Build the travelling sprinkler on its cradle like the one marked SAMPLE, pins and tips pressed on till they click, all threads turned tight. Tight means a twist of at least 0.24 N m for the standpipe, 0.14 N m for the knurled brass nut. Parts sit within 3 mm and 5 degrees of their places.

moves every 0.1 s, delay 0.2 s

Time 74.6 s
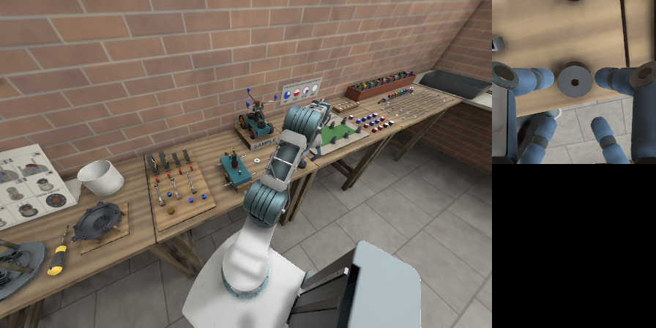C547 R583660414500600500586500448068t500456657i544500657m500544657r456500658e545573357 E446546

R499500500
hold
R500503500
R500507500
R500515500
R500523500
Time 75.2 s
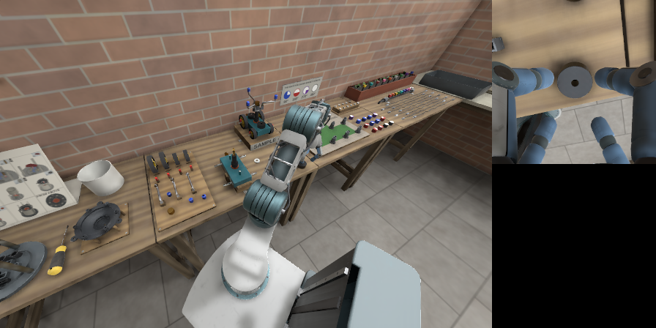C547 R583661414500600500586500448068t500456657i544500657m500544657r456500658e544573357 E446546

R501526500
R501525500
R500519500
R500513500
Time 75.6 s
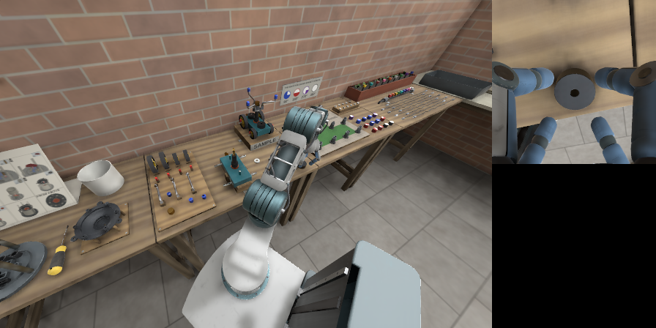C547 R583669414500600499586500448068t500456657i544500657m500544657r456500658e546576360 E446546

R500506500
hold
hold
R499500501t500504500i497500500m500497500r504500500
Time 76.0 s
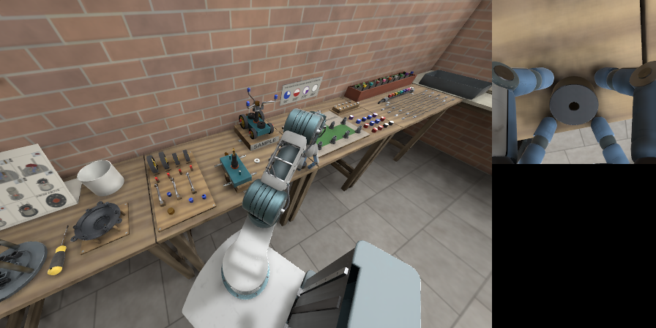C547 R583676414500600500586500448068t500456657i544500657m500544657r456500658e547578361 E446546

Rt500505500i495500500m500496500r505500500
R500500501t500510497i485500496m500485496r516500496
Rt500504500i496500500m500496500r504500500
Rt500504501i497500501m500497501r504500501
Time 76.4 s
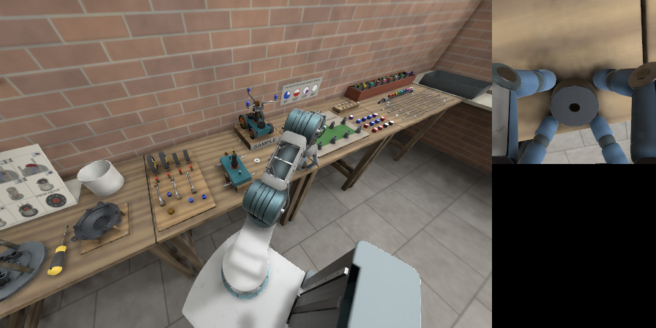C547 R583676415500600500586500448061t500460657i541500657m500541657r459500657e547578361 E446546

Rt500499501i500500501m500499501r501500501
Rt500516494i475500490m500475490r526500489
Rt500529485i456500475m500456475r544500474
Rt500531483i454500471m500454470r547500469
Rt500529485i457500473m500457473r544500472
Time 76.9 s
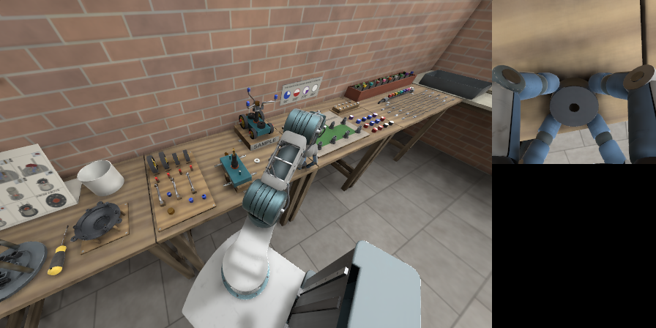C547 R583676415500600500586500448049t500466657i534500657m500534657r466500657e547578361 E446546

Rt500527486i458500474r543500473
Rm500458474
Rt500527487
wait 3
R500498500
hold
hold
Ri458500475r543500474
hold
hold
R499492500r542500474
R498484500
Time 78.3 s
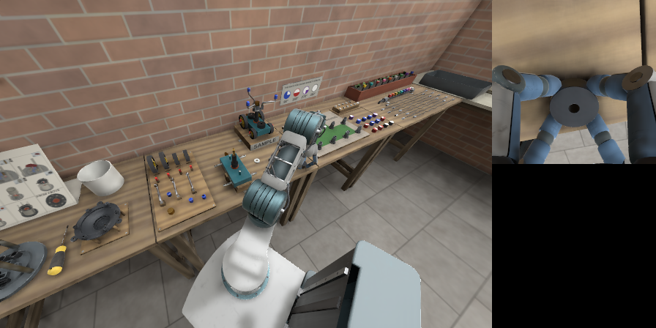C547 R583676415500600500586500448046t500467656i533500656m500533656r468500656e547578361 E446546

R489473500
R478465501e484481490
R463465503e477479490
R455470503
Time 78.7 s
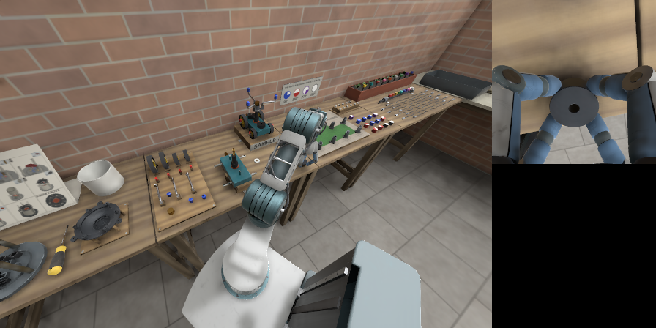C547 R581670415500600500586500448046t500467656i533500656m500533656r468500656e544575360 E446546

R449475503
R448477504
R447479504
R447480503
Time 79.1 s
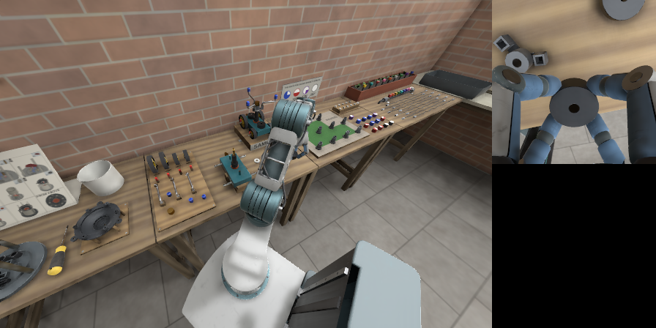C547 R563657416500600500586500448046t500467656i533500656m500533656r468500656e533567355 E446546

R446481503
R446482503
R446483503500499500500
R446484503
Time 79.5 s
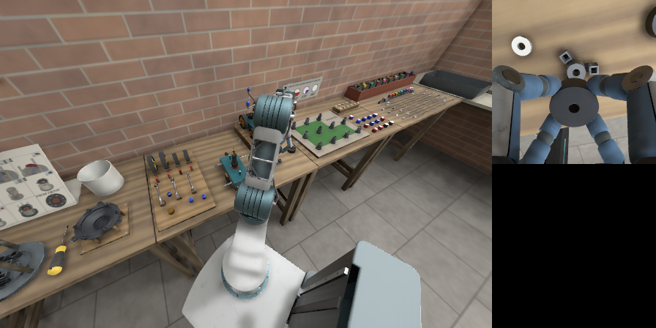C547 R541649417500600500586500448046t500467656i533500656m500533656r468500656e519562352 E446546

R446485502500498500500t500526488
R445486501
R445487498500497501500e479497494
R445490495500495501500e480497494
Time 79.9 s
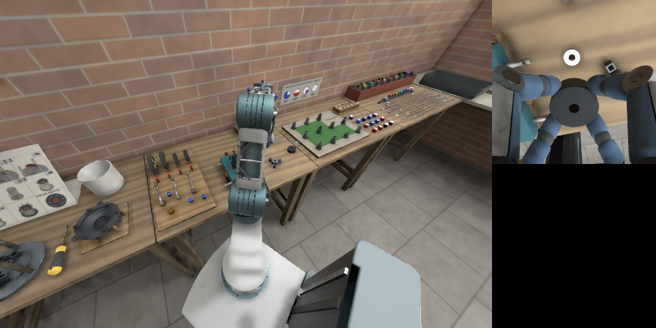C547 R517642419501600500586500450046t500467656i533500656m500533656r468500656e507559349 E446546

R449497490500492500500e480497492
R451504486500490500500
R459513482500488500500
R469520482500489501500
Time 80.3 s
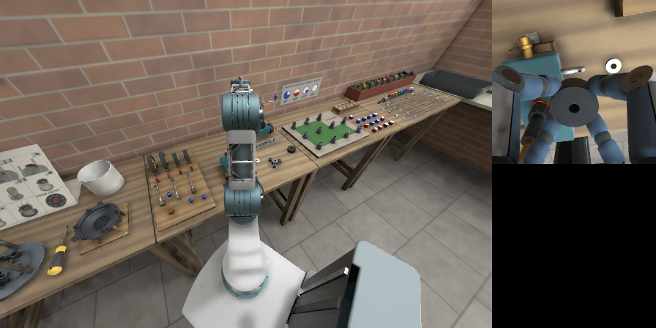C547 R494639416500600500590500456046t500467656i533500656m500533656r468500656e497558346 E446546

R482520488500492501500
R492515495
R498507498
hold
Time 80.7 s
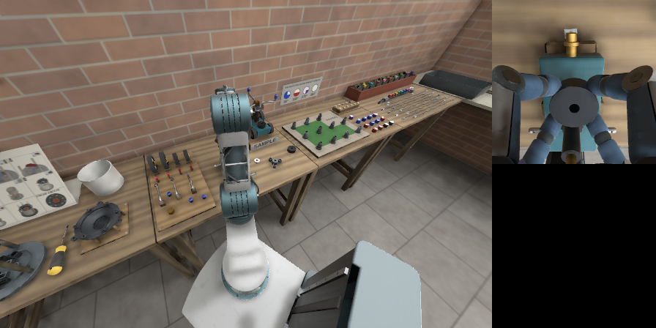C547 R480646410500600500595500470046t500467656i533500656m500533656r468500656e492557343 E446546

hold
R501499500
hold
hold
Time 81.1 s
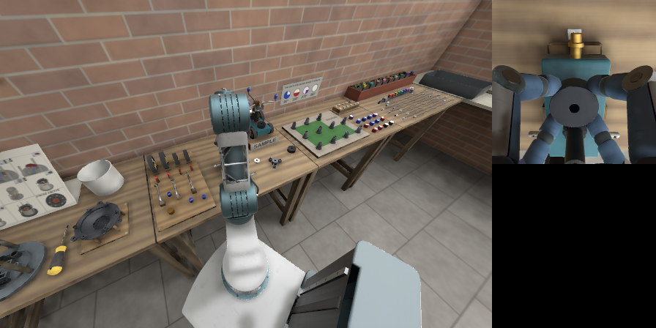C547 R480648409500600500596500471046t500467656i533500656m500533656r468500656e492557343 E446546

hold
R500499500
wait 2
R500499500
R501501500
R501504500
R501505499
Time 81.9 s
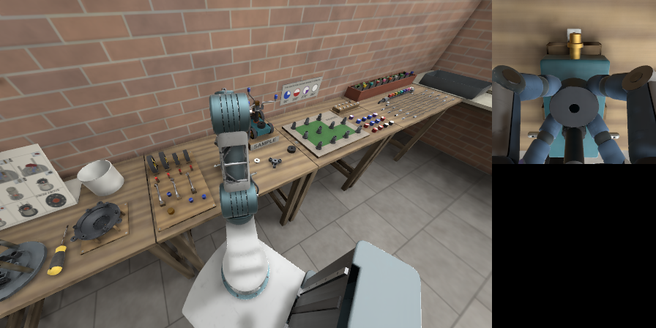C547 R480649410500600500596500471046t500467656i533500656m500533656r468500656e492557343 E446546

R500505499
R500504500
R500504500
R500504500
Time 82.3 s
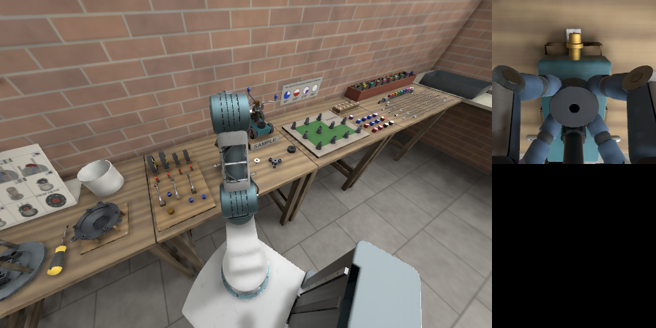C547 R480651409500600500596500471046t500467656i533500656m500533656r468500656e492557344 E446546

R500504500
R500504500
R500504499t500525489
R500504499
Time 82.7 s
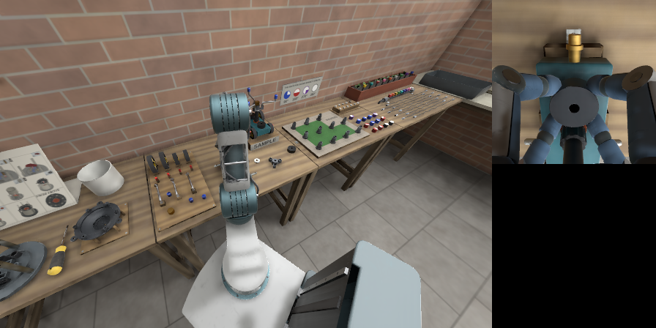C547 R480653410500600500596500471046t500467656i533500656m500533656r468500656e492557345 E446546

R500504500
R500504500
R500504500i459501475m500459475r541501475
R500504499
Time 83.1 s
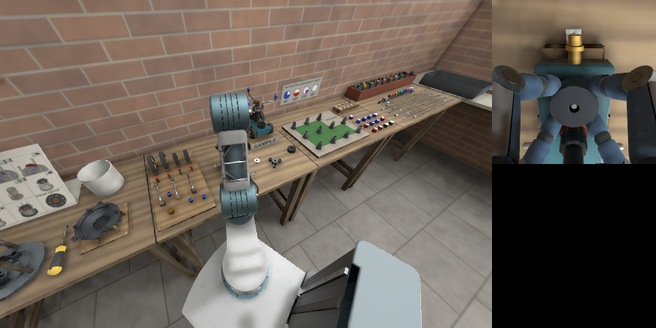C547 R480656409500600500596500471046t500467656i533500656m500532656r468500656e491558346 E446546

R500503500
R500502500
hold
hold
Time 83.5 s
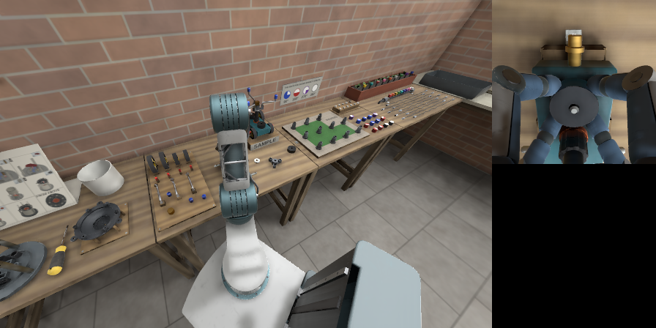C547 R480658409500600500596500471046t500467656i533500656m500532656r468500656e491558347 E446546

R501501499t500514495i476500489m500475489r525500489
Rt500501499i498500499m500498499r502500499
Rt500498500i502500500m500502500r498500500
R500501500t500496500i504500500m500504500r496500500
Rt500495500i505500500m500506500r493500500
Rt500493501i507500501m500508501r492500501
Rt500495501i505500501m500506501r494500501
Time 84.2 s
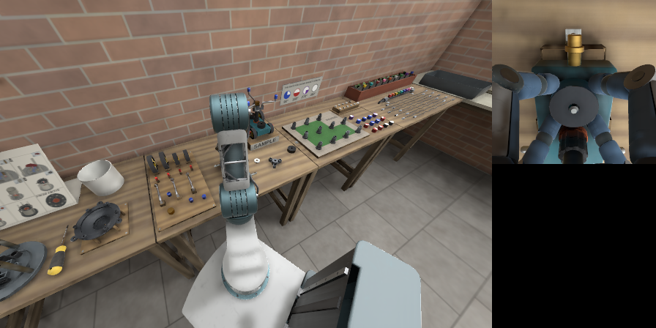C547 R480658409500600500596500471052t500464656i536500656m500535656r465500657e491558347 E446546

hold
R500497500
R500492500
R500483500
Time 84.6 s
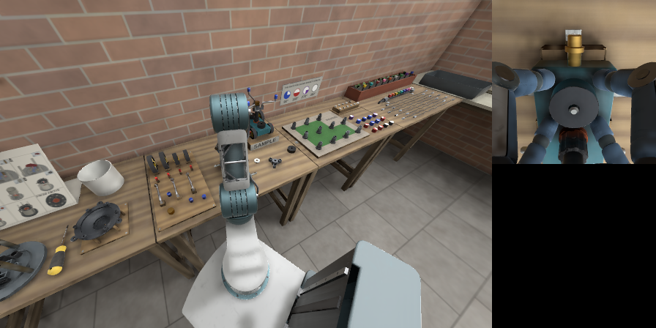C547 R480658409500600500596500471065t500458657i542500657m500542657r458500657e491558347 E446546

R500473500
R503467506500497500500
R509465516499492499500
R517471524499486499500
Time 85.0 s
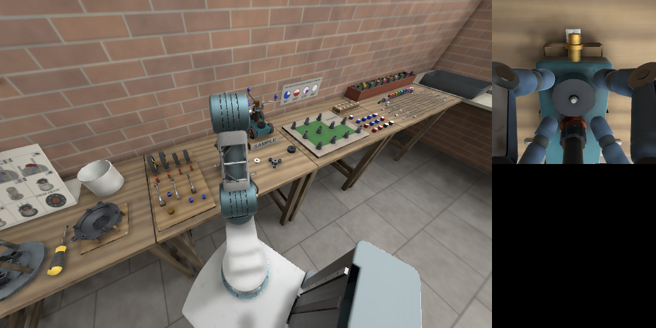C547 R480651409500600501596500471065t500458657i542500657m500542657r458500658e492557344 E446546

R525484526500481500500
R531497522500478500500
R535508515500476500500
R536516508500476500500
